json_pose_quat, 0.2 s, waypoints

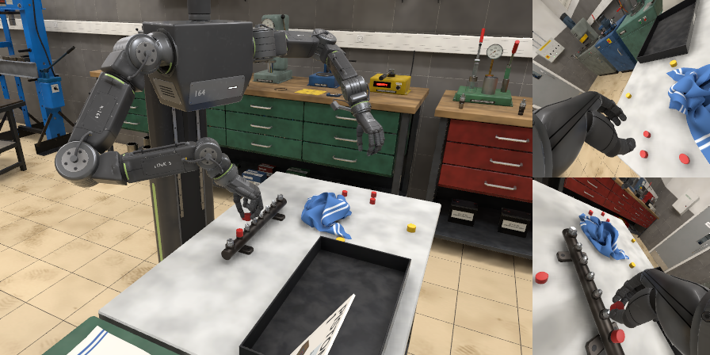R 350 -88 88, -1 -1 -100, 64 77 -1, 10, tips 13 28 105, 20 49 106, 5 52 106, -9 36 48, -18 35 43. L 404 361 173, 0 0 -100, -97 26 0, 30, tips 13 -18 104, 18 -61 105, 4 -61 105, -10 -61 102, -23 -62 92. Base. Camera 1074 -710 603, -66 63 -40, 69 73 1
{"right": {"position": [0.350, -0.088, 0.088], "rotation": [0.002, -0.342, -0.940, 0.004], "gripper": 0.010, "thumb": [0.013, 0.028, 0.105], "index": [0.020, 0.049, 0.106], "middle": [0.005, 0.052, 0.106], "ring": [-0.009, 0.036, 0.048], "little": [-0.018, 0.035, 0.043]}, "left": {"position": [0.404, 0.361, 0.173], "rotation": [0.000, -0.609, 0.794, -0.001], "gripper": 0.030, "thumb": [0.013, -0.018, 0.104], "index": [0.018, -0.061, 0.105], "middle": [0.004, -0.061, 0.105], "ring": [-0.010, -0.061, 0.102], "little": [-0.023, -0.062, 0.092]}, "base": [0.000, 0.000, 0.000]}

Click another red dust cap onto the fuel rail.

{"right": {"position": [0.350, -0.088, 0.080], "gripper": 0.000, "thumb": [0.013, 0.035, 0.103], "index": [0.019, 0.047, 0.105], "middle": [0.005, 0.047, 0.104], "little": [-0.018, 0.034, 0.044]}, "left": {"position": [0.404, 0.361, 0.174], "rotation": [-0.002, -0.612, 0.791, 0.001], "gripper": 0.031, "index": [0.018, -0.061, 0.106]}, "base": [0.000, 0.000, -0.001]}
